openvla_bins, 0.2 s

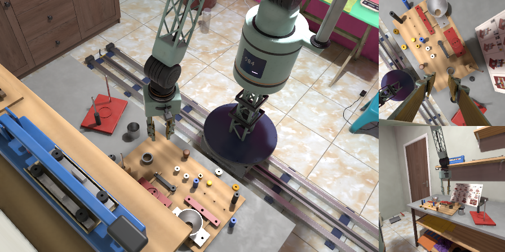R -110 30 1284, -9 58 81, -98 10 -18, 44. Camera 1262, 7 -59 -80

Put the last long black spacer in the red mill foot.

165 151 122 129 118 114 64
